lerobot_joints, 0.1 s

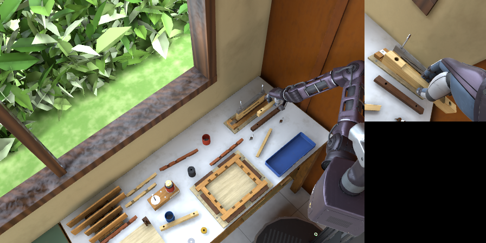R joints 17 100 -60 107 24 -29 94, 359 -505 1004, 4 -3 -100, 87 -50 5, 11, tips 13 26 104, 20 50 105, 6 50 105, -8 35 47, -18 35 43. Torso joints 817. Base. Camera 287 488 2397, 28 -46 -85, -92 -37 -10
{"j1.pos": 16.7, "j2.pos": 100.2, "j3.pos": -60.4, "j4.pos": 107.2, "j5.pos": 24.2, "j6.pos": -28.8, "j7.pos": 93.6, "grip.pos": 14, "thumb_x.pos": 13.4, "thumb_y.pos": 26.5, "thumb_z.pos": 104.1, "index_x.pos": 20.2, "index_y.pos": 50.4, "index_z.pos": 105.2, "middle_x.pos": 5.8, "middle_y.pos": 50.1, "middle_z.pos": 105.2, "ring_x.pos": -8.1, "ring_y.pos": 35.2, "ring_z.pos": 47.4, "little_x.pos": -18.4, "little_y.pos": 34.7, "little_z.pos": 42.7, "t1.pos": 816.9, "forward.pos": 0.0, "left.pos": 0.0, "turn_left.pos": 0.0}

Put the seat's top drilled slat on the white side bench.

{"j1.pos": 20.5, "j2.pos": 98.9, "j3.pos": -75.1, "j4.pos": 109.6, "j5.pos": 1.0, "j6.pos": -29.9, "j7.pos": 115.3, "grip.pos": 0, "thumb_x.pos": 14.8, "thumb_y.pos": 40.6, "thumb_z.pos": 99.2, "index_x.pos": 19.1, "index_y.pos": 44.4, "index_z.pos": 103.4, "middle_x.pos": 5.3, "middle_y.pos": 43.1, "middle_z.pos": 102.5, "ring_x.pos": -8.2, "ring_y.pos": 35.3, "ring_z.pos": 47.3, "little_x.pos": -18.1, "little_y.pos": 34.8, "little_z.pos": 42.5, "t1.pos": 816.9, "forward.pos": 0.1, "left.pos": 0.1, "turn_left.pos": 0.0}
